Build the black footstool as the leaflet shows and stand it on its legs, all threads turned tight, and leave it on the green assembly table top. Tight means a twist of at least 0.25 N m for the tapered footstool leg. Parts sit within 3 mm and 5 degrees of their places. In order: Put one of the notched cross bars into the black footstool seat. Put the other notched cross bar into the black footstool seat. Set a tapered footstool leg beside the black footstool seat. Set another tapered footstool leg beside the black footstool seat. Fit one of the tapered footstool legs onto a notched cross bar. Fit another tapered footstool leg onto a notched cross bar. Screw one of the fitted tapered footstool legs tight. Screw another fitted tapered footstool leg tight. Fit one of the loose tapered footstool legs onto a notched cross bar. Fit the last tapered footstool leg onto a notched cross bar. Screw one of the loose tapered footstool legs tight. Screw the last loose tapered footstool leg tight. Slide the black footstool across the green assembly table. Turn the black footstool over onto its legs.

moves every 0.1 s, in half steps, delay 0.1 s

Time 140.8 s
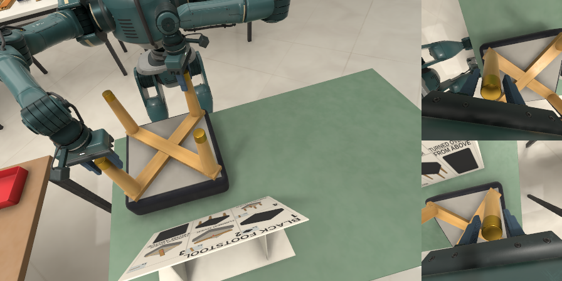C555 R413624315500600500406500467049e362562370 L462623392500600500492500400049e533576412

R500500500500392500500 L500500500499392501500
R500500500499392499500 L500500500500392500500
R500500500499390499500 L500500500500392500500
R500500500499392501500 L500500500500392500500
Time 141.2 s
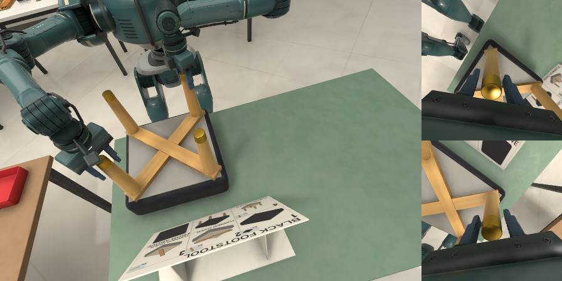C555 R413624315500600500460500408049e361564370 L462623392500600500568500426049e534574412

R500500500499392501500 L500500500500390500500
R500500500500392500500e500500500 L500500500500392500500
R500500500500392500500 L500500500500394500500
R500500500499392501500 L499500501500392500500
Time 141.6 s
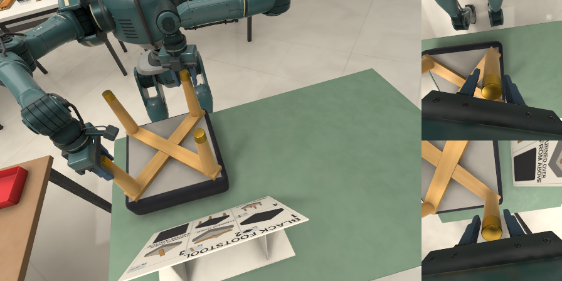C555 R413624315500600500549500413049e361566369 L462623391500600500600500509049e534572413

R500502500499392501500 L500500500500392500500
R499500499500392500500 L500500500500392500500e500484503
R500498500500392500500 L500500500500390500500
R500500500500398500500 L500500500500398500500
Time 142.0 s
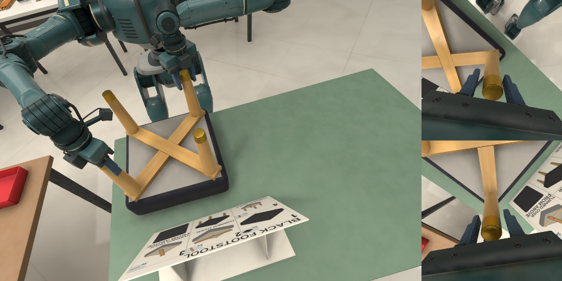C555 R413624315500600500594500467049e361567369 L462623392500600500569500572049e534570413

R500500500500438500500 L500500500500438500500
R500500500500478500500 L500500500500478500500
hold
hold
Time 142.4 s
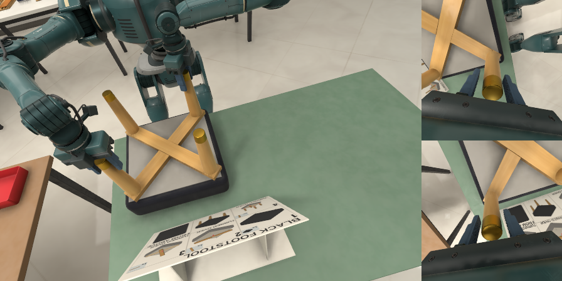C555 R413624315500600500599500515049e361568369 L462623392500600500527500596049e534568413

R500500500500500500460 L500500500500502500460
R500500500500500500460 L500500500500500500460
R500500500500500500460 L500500500500500500460
R500500500500500500464 L500500500500500500462
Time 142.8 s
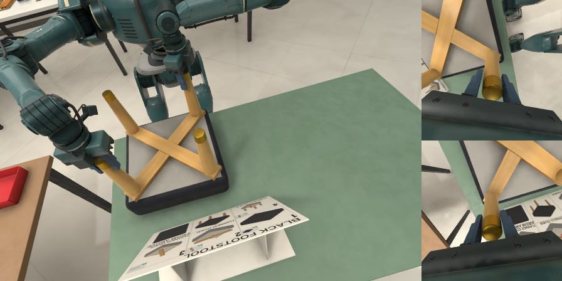C555 R413624315500600500599500515035e361568369 L462623392500600500527500596035e534568413

hold
hold
R500500500500508500500 L500500497500508500500
R500500500500546500500 L500500497500546500500
R500500500500586500500 L500500497500586500500
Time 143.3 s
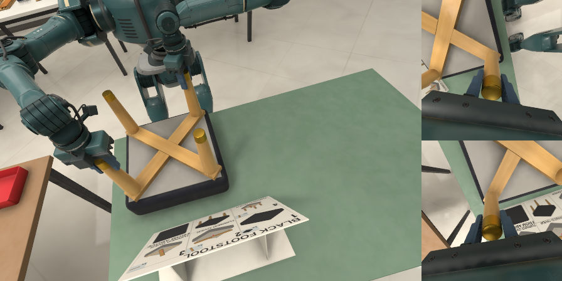C555 R413624315500600500600500508035e361568369 L462623392500600500534500594034e534569413

R500500500500606500500e501488501 L500500497500606500500
R500500500501608499500 L500500497500608500500
R500500500501608499500 L500500497500610500500e499506499
R500500500501608499500 L500500497500610500500
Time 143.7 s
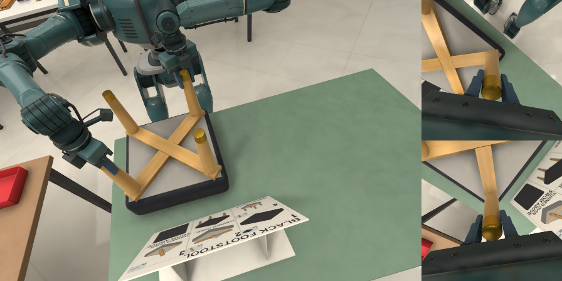C555 R413624315500600500583500444035e361567369 L462623392500600500585500553034e534571413

R501500499501610499500 L500498497500610500500
R501500499500610500500 L500498497500610500500
R501500499500610500500 L500498497500610500500
R501500499501608499500e504488501 L500498497500612500500e499504499
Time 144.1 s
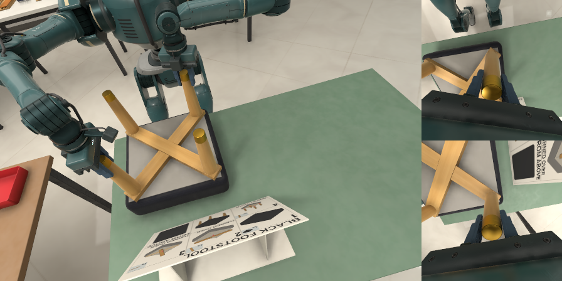C555 R413624315500600500516500401035e361566369 L462623392500600500597500474034e534573413

R501500499501608499500 L500498497500608500500
R501500499501608499500 L500498497500608500500
R501500499501608499500 L500498497500608500500
R501500499501610499500 L499498499500610500500
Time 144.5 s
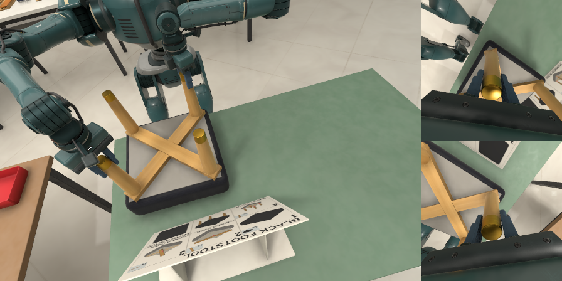C555 R413624315500600499438499421034e361563370 L462624392500600500546500411034e534575412

R501500499501610499500 L499498499500610500500
R501500499501610499500 L500498497500610500500e500500500
R500500500501612499500e506484503 L500498497499612501500
R501500501501612501500 L501500496499612501500
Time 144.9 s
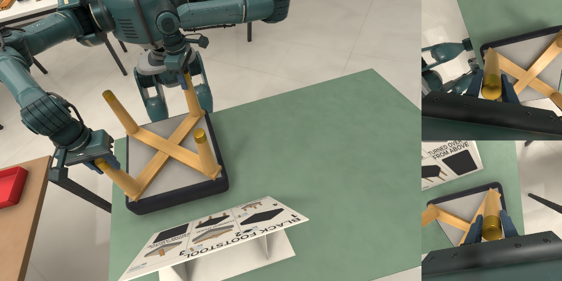C555 R413624315500600500400500490035e362562370 L461623392500600501468501405035e533577412

R501502501503610500500 L500500497499612501500
R501502499501606499500 L500500497499604499500
R501502499500568500500 L499502499499568499500
L499502499499526501500
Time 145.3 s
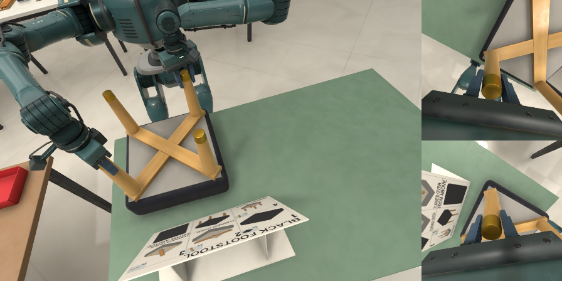C555 R413623315500600500424500565035e363559371 L462623392501600501410501457035e533578412

hold
hold
R501490499 L499490499
R501480499 L499478499
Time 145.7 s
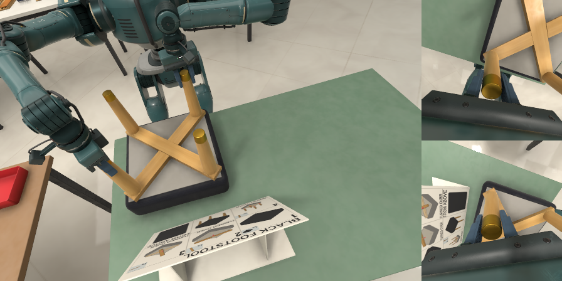C555 R413623315499600500431499572034e363559371 L462623392501600500406501467034e533579412

R501476499 L499476499
hold
hold
L497480503
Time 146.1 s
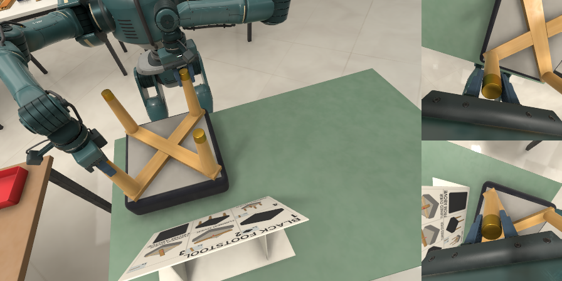C555 R413622315499600500431499572034e364559371 L462621391500600500406500467034e533578412

R500486503
hold
hold
R502478504 B500502500
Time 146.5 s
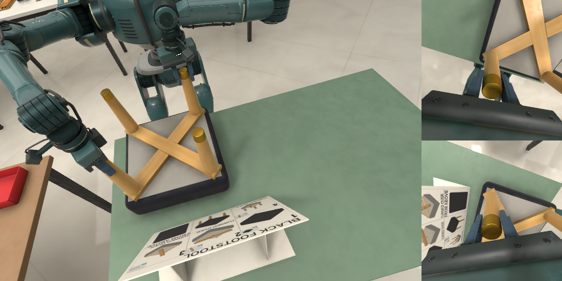C555 R413622314499600500431499572034e363558371 L462620391500600500406501467034e533577411

B500507500
B500514500
R504490504 B500522500
B500527500
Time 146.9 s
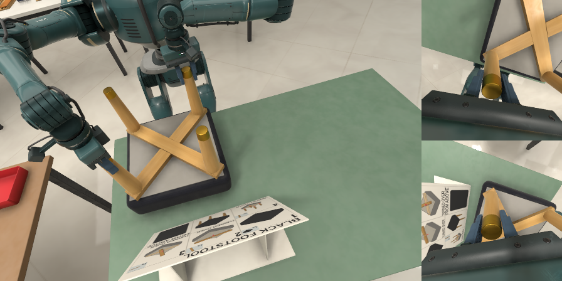C555 R418621316499600500431499573034e369558372 L467620392500600500406500467034e539577413

B500531500
B500532500
B500531500
B500529500
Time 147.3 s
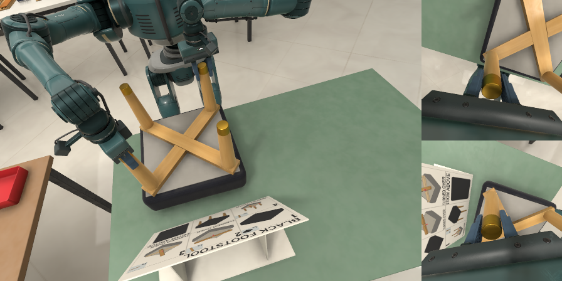C555 R430621318499600500431499573034e379558374 L479620395500600500406500467034e549577415

B500524500
B500518500
B500511500
hold
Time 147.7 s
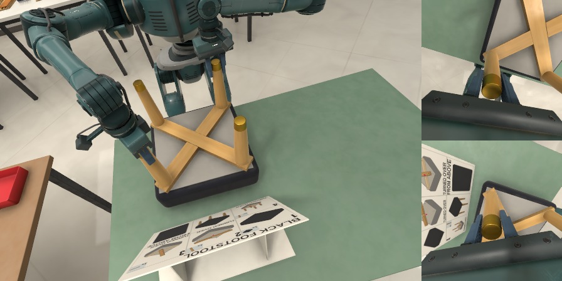C555 R440621320499600500431500572034e390558377 L489620397500600500406500467034e559577417

B500501500
B500501500
B500503500
B500504500
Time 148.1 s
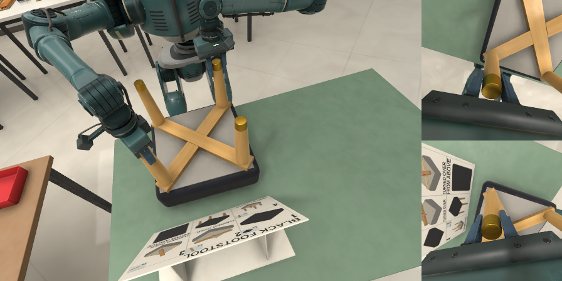C555 R440621320499600500431499573034e391558377 L489620397500600500406500467034e561577417

B500505500
B500506500
B500507500
L500488503 B500507500
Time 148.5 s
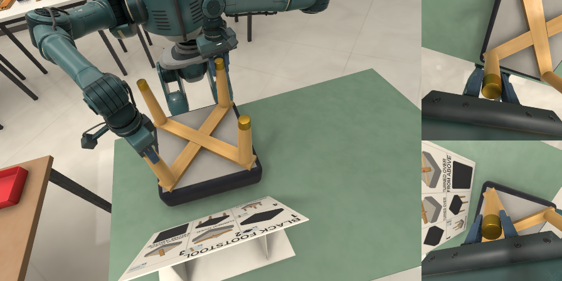C555 R443621321499600500431499573034e393558377 L491620398500600500406500467034e563577418

B500508500
B500509500
B500509500
B500509500
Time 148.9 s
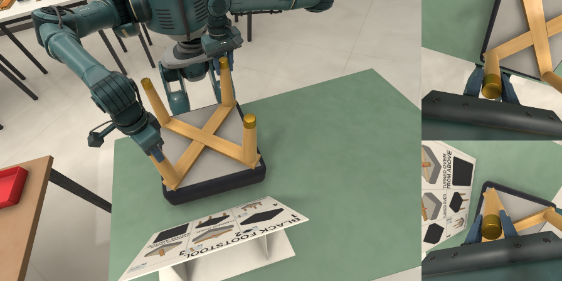C555 R446621322499600500431499573034e396558378 L495620399500600500406500467034e566577419

B500510500
B499511500
B499511500
B500510500
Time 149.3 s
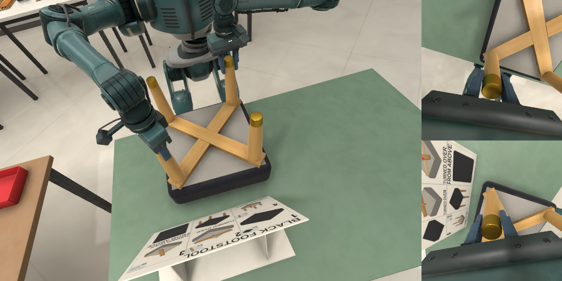C555 R451621323499600500431499573034e401558379 L499620400500600500406500467034e570577420

B500510500
B500510500
B500511500
B500510500
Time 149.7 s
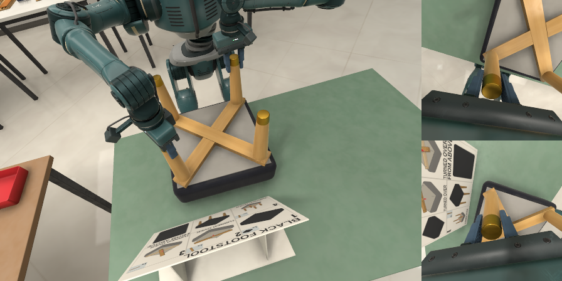C555 R455621324499600500431499573034e405558380 L504620401500600500406500467034e575577421

B500509500
B500509500
B500509500
B500508500
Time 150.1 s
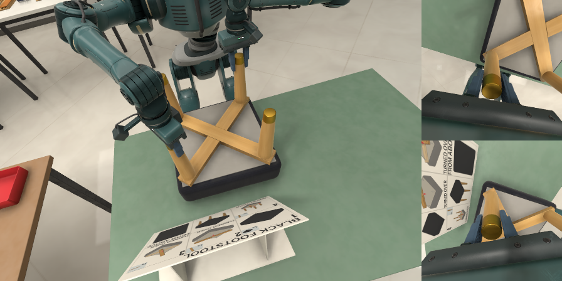C555 R459621325499600500431499573034e409558381 L508620402500600500406500467034e579577422

B500507500
B500506500
B500505500
B500504500
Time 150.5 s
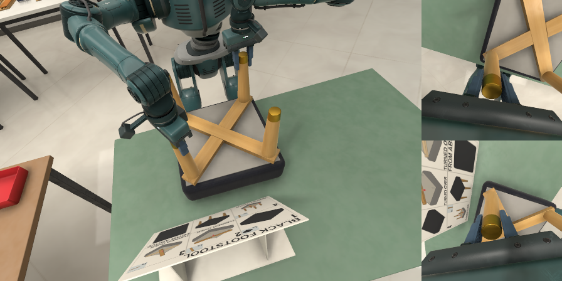C555 R462621325499600500431499573034e412558382 L511620402500600500406500467034e582577422

B500504500
hold
hold
hold
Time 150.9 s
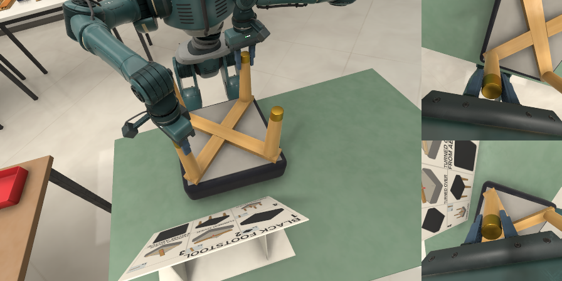C555 R463621326499600500431499573034e414558382 L512620402500600500406500467034e583577423

B500501500
hold
hold
B500501500
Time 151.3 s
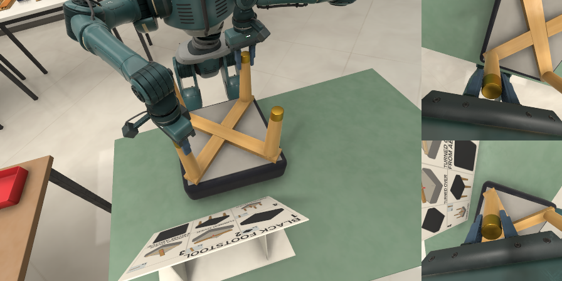C555 R464621326499600500431499573034e414558382 L512620403500600500406500467034e584577423

B500502500
B500503500
B500503500
B500503500
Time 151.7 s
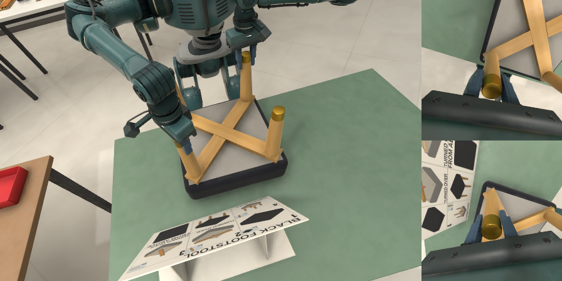C555 R465621326499600500431499573034e415558382 L513620403500600500406500467034e584577423

B500503500
B500503500
B500503500
B500504500
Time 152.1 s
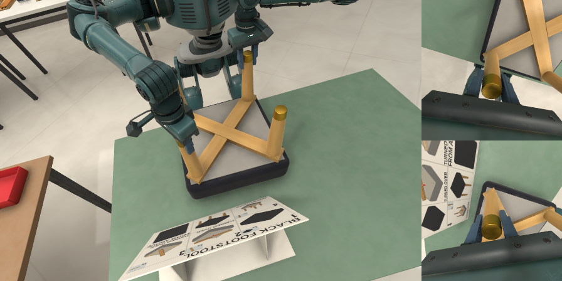C555 R466621326499600500431499573034e416558383 L515620403500600500406500467034e586577423

B500504500
B500504500
B500505500
B500505500
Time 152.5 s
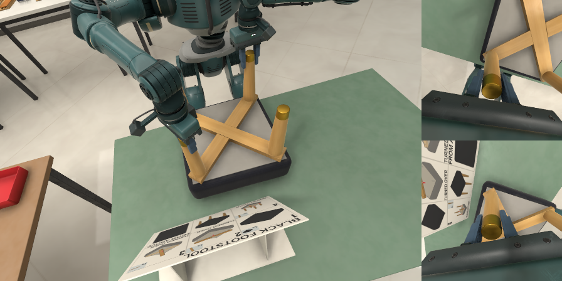C555 R467621326499600500431499573034e418558383 L516620403500600500406500467034e587577423

B500505500
B500505500
B500505500
B500505500
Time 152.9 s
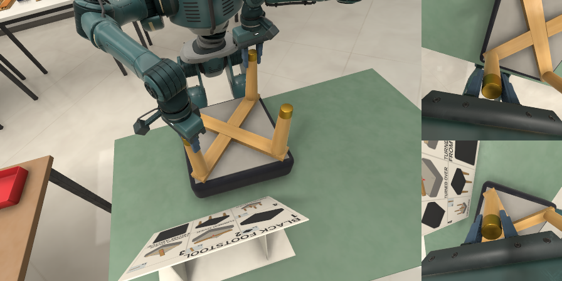C555 R470621327499600500431499573034e420558384 L518620404500600500406500467034e590577424

B500505500
B500505500
B500506500
B500506500
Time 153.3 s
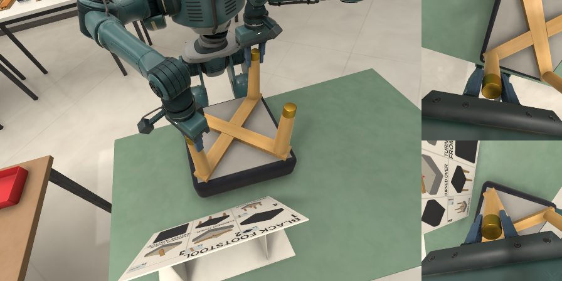C555 R472621327499600500431499573034e422558384 L521620404500600500406500467034e592577424

B500505500
B500505500
B500505500
B500505500
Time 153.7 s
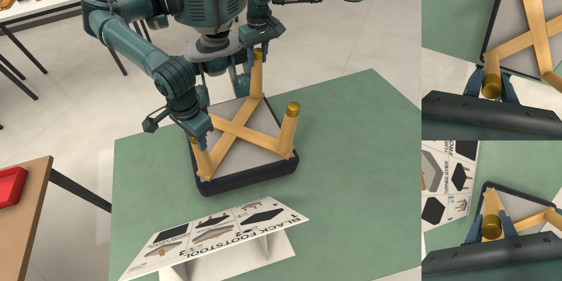C555 R474621328499600500431499573034e425558385 L523620405500600500406500467034e594577425

B500505500
B500505500
B500505500
B500505500
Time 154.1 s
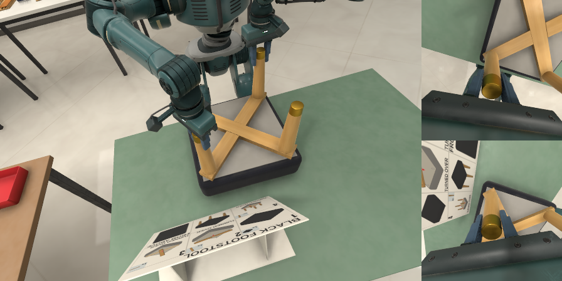C555 R476621328499600500431499573034e427558385 L525620405500600500406500467034e596577425

B500504500
B500504500
B500504500
B500504500
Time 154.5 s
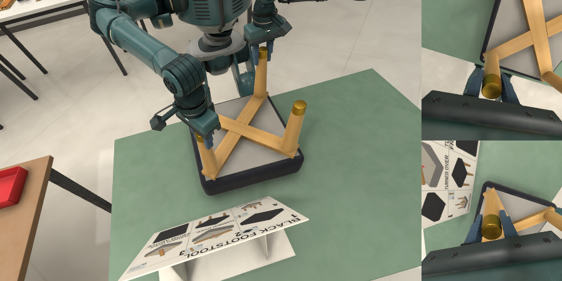C555 R478621329499600500431499573034e429558385 L527620406500600500406500467034e598577426

B500503500
B500503500
hold
B499502500
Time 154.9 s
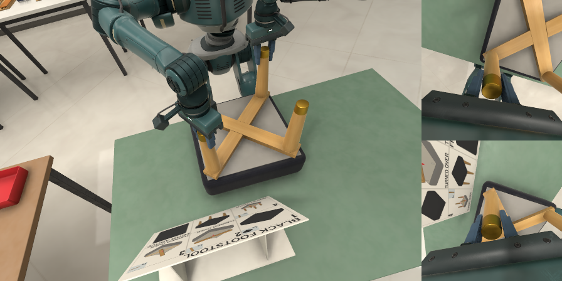C555 R480621329499600500431499573034e430558386 L528620406500600500406500467034e600577426

B499502500
hold
B501501500
hold
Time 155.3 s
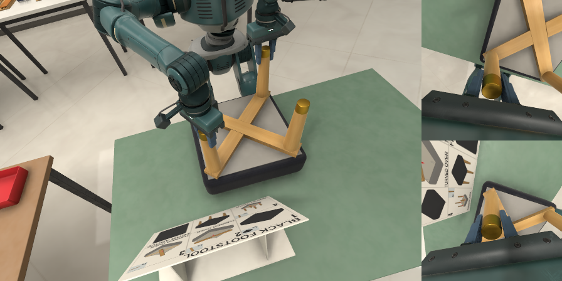C555 R480621329499600500431499573034e431558386 L529620406500600500406500467034e600577426

hold
B499502500
B499506500
B500513500
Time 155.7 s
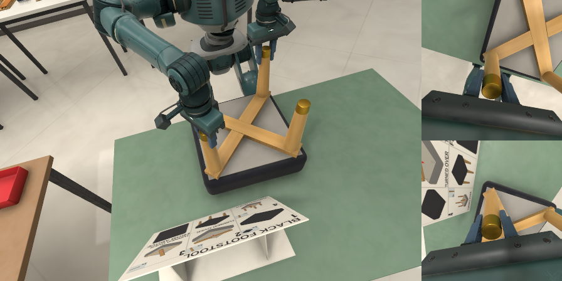C555 R481621329499600500431499573034e431558386 L529620406500600500405500467034e601577426

B500521501
B500527501
B500531500
B500532500
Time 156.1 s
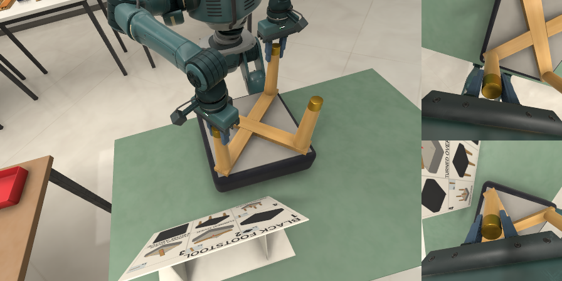C555 R491621332499600500431499572034e439558388 L539620409500600500406500467034e609577429

B500531500
B500528500
R499486504 B500524500
B500517500
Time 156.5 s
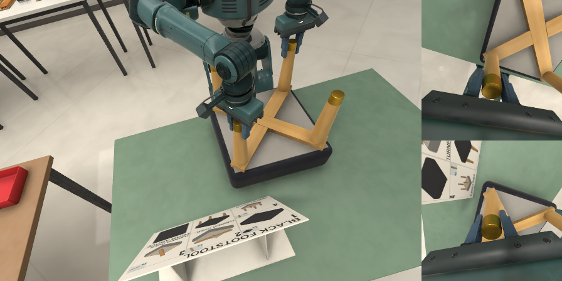C555 R505621335499600500431500572034e455558391 L553620412500600500406500467034e624577432

B500510500
hold
hold
L499488504 B500500500
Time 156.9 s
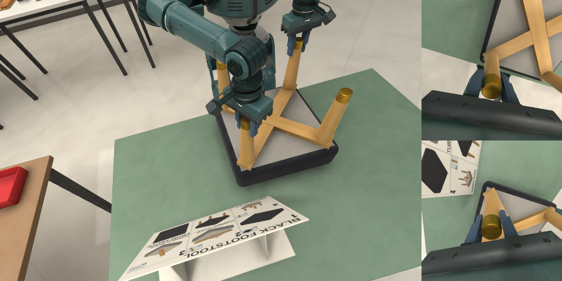C555 R507621335499600500431500573034e457558392 L556620412500600500406500467034e627577433

L503488503
R500488508499506499500 L517490497499506499500
R495488511499512499500 L528490488499514499500
R492488514499518499500 L535488481500518500500
